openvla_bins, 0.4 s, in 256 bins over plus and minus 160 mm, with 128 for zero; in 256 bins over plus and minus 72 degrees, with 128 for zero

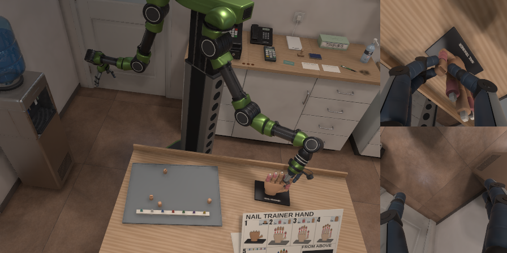R -609 -336 2135, -6 70 71, -72 46 -51, 126, tips 0 -75 146, 12 74 147, -12 74 147. L 488 264 1446, 0 68 73, -81 43 -40, 14, tips 0 15 144, 12 -16 146, -12 -17 146. Base. Camera 2182, 6 -70 -71

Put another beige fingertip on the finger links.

128 128 128 128 128 128 255 128 128 128 128 128 128 128 128 128 133 95 84 124 129 126 137 128 150 129 128 108 129 128 110 129 128 128 128
